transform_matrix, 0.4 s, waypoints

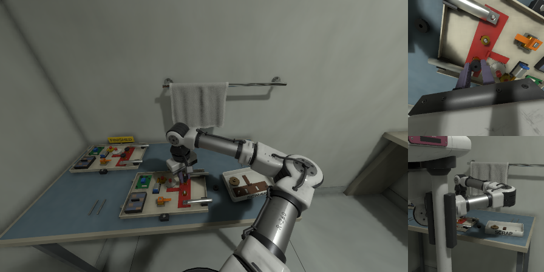R 646 55 43, 0 -1 -100, -58 81 -1, 23. Base. Camera 258 -5 519, 83 -5 -56, -6 -100 0
matrix: -0.813 -0.582 0.002 0.646 -0.582 0.813 -0.012 0.055 0.006 -0.010 -1.000 0.043; gripper: 0.023
base: 0.000 0.000 0.000

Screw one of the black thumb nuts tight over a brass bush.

matrix: -0.813 -0.582 0.002 0.645 -0.582 0.813 -0.011 0.055 0.005 -0.010 -1.000 0.037; gripper: 0.012
